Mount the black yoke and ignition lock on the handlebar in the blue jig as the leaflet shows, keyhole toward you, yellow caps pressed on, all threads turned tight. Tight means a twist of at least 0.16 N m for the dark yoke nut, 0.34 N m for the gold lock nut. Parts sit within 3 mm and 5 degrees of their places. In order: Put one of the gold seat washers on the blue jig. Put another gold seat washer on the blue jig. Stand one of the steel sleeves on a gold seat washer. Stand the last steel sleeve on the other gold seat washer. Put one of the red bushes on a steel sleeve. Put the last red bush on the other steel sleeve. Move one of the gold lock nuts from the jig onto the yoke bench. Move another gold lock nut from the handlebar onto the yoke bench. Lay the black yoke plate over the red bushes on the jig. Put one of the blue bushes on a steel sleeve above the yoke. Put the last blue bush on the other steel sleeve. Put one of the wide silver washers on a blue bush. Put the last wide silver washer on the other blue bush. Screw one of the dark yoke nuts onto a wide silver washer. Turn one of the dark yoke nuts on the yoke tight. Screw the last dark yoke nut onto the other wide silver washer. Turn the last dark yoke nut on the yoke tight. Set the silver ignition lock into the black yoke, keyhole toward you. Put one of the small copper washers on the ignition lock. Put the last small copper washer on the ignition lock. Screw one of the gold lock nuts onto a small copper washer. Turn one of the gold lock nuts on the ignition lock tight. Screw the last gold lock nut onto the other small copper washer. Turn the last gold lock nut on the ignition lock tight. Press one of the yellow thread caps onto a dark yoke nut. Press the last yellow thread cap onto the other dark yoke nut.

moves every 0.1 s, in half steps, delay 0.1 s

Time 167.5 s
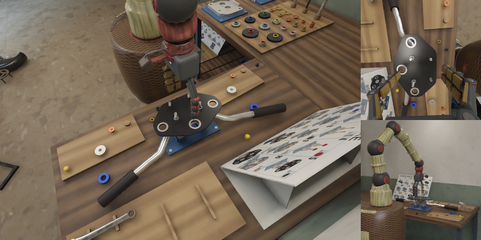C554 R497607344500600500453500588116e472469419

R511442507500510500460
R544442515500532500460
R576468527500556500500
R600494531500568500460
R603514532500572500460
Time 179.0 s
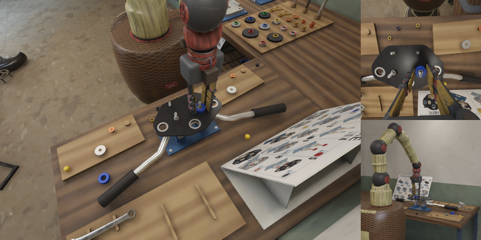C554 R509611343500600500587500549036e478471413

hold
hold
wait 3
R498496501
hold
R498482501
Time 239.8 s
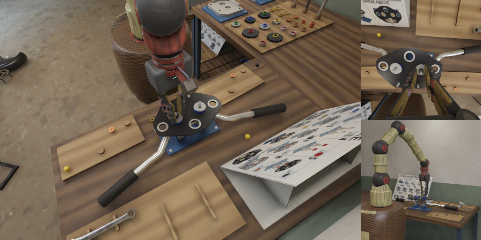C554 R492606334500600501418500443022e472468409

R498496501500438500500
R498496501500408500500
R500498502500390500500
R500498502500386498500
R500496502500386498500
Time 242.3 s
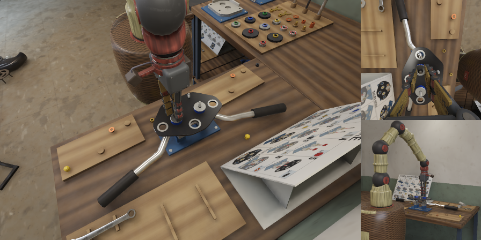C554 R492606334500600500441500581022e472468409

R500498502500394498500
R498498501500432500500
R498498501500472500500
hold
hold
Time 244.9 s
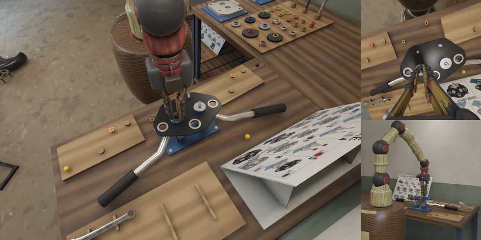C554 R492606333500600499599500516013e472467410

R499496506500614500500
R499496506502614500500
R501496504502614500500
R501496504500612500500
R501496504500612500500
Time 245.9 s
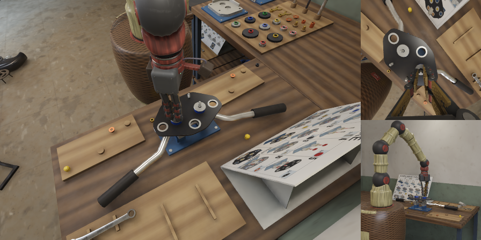C554 R491607334500600500472500404013e472467409

R501496502500606500500
R501496502500568500500
R500496502500528500500
hold
hold
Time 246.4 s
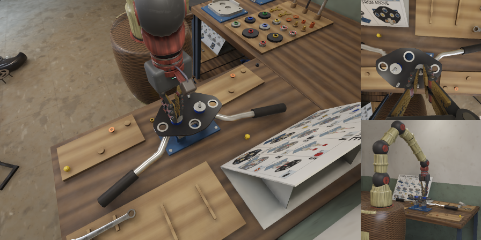C554 R491607334500600500416500446013e472468409

hold
hold
R501496502
hold
hold
R500498502
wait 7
R500496502500500500510
R501496502500498500509
hold
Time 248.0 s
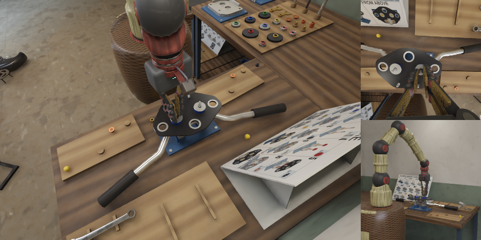C554 R491607334500600501416500446013e472468409

R501496502498494500500
R500496502498486500500
R500496502500472500500
R498496501500440500500
R498498501500408500500
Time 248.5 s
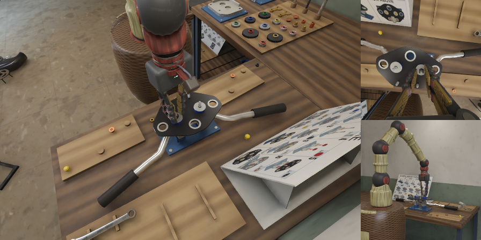C554 R492606334500600500422500437022e472467409

R498498501500390500500
R498498501500386500500
R498496501500386500500
R498496501502386500500
R500496502502386500500
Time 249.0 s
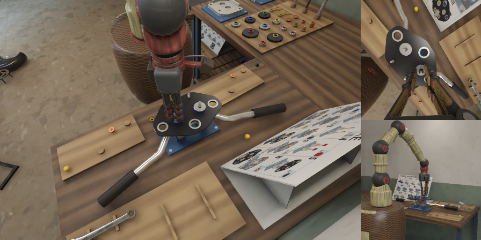C554 R492606334500600499503499400022e472467409

R500498502500386498500
R498498501500388498500
R498496501500388500500
R498496501500386500500
R498498501500386500500
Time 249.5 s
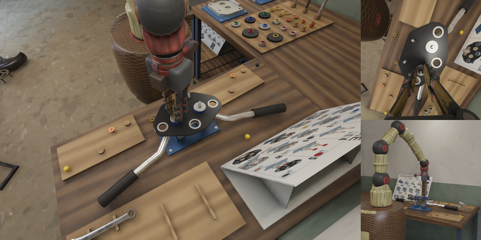C554 R492606334500600500586500449022e472467409

R498498501500386500500
R498498501500388500500
R500496502500388500500
R498496501502386500500
R498496501502386500500
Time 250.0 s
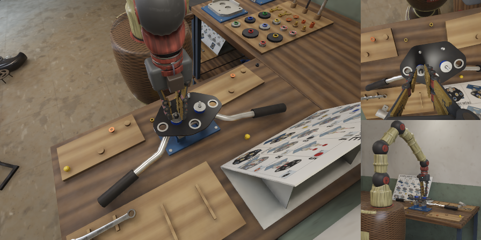C554 R491606334500600500589500546022e472467409

R498498501500386500500
R500498502500386498500
R500498502500386498500
R498498501500388500500
R498498501500388500500
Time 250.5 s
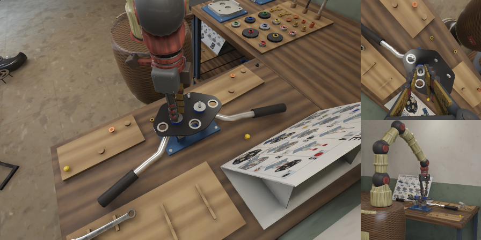C554 R492606334500600500507500600022e472467409

R498496501500386500500
R498496501500386500500
R498496501500386500500
R500498502500394498500
R500498502500432498500
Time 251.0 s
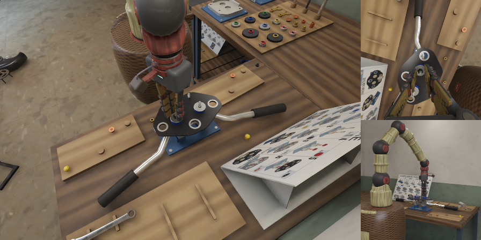C554 R491606334500600500420500559022e472467409

R498498501500474500500
hold
R500496502500500500500
hold
hold
R498498501500502500487
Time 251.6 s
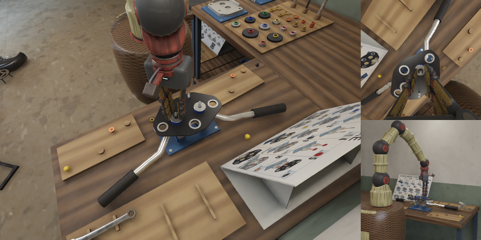C554 R491606334500600500405500532022e472467409

hold
R498498501500504500500
R500496502500506500500
R500496502500514500500
R500496502498528500500
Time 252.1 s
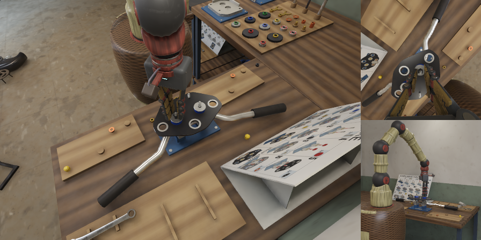C554 R491606334500600501407500536017e472467409

R497498503498562500500
R497498503500594500500
R497498503500610500500
R497498503500612500500
R497498503500612500490
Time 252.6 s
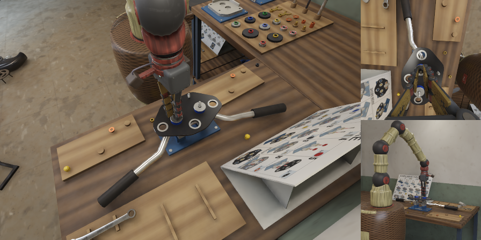C554 R492606333500600500452500587013e472467409

R497498503500614500500
R497498503500614500500
R497498503500614500500
R497498503502614500500
R497498503500614500500
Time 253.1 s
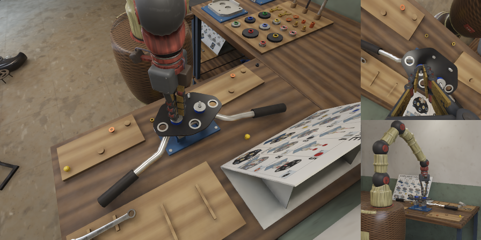C554 R492606333500600499548501588012e472467409

R497498503500614500500
R497498503500614500500
R497498503500614500500
R497498503500612500500
R497498503500612500500
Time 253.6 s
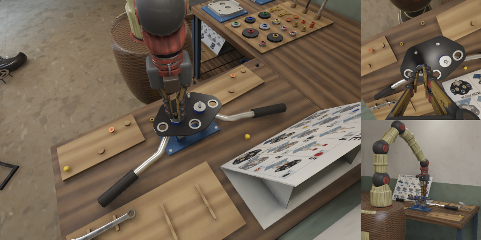C554 R491606334500600500600500506012e472467409

R497498503500614500500
R497498503500614500500
R497498503500614500500
R497498503500614500500
R497498503500614500500
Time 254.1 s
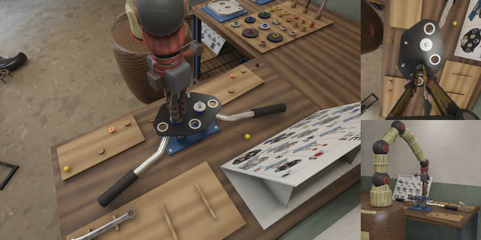C554 R491607334500600500558500419012e472467409

R497498503500612500500
R497498503500612502500
R498498501500614502500
R497498503500614500500
R495498503500614500500
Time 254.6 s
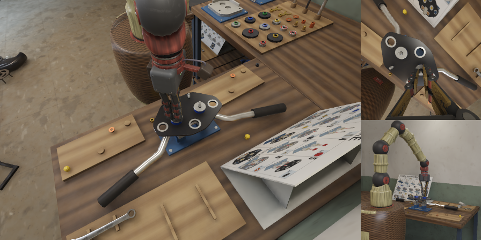C554 R492607334500600500462500408012e472467409

R495498503500606500500
R495498503500568500500
hold
R495498503500504500500
hold
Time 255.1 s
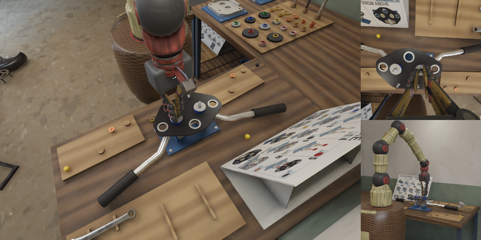C554 R492607334500600500416500446012e472467409

R498498501
hold
hold
hold
R498498501500500500500
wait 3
R498498501500500500510
hold
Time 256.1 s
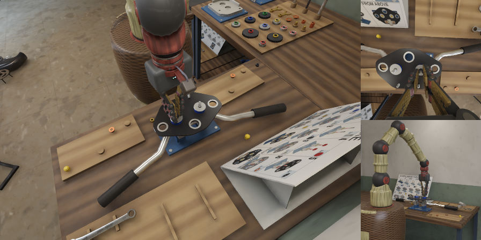C554 R492607334500600499416500446012e472467409

R495498503502498500500
R495498503502496500500
R495498503502494500500
R498498501500486500500
R498498500500472500500
R500496500500440500500
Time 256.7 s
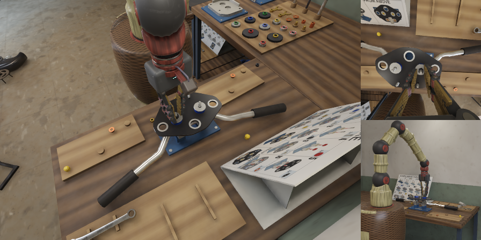C554 R491607334500600500419500442022e472467409

R500496502500408500500
R500496502500390500500
R500498502500386498500
R500498502500386498500
R500498502500386500500
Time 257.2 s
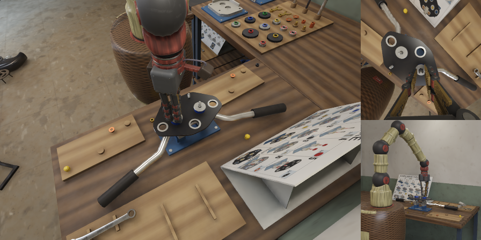C554 R492607334500600500483500401022e472467409

R500496502500386500500
R500496502500386500500
R499496504500388500500
R497498503500388500500
R497498503500386498500
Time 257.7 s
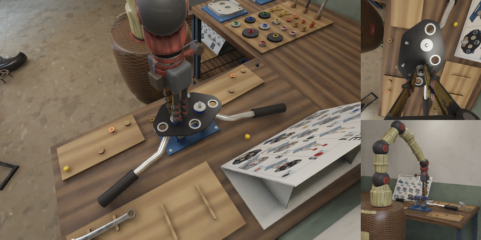C554 R492607334500600500574500433022e472467409

R498498501502386499500
R498496501500386500500
R498496501500388500500
R497496503500388500500
R498496501500386500500
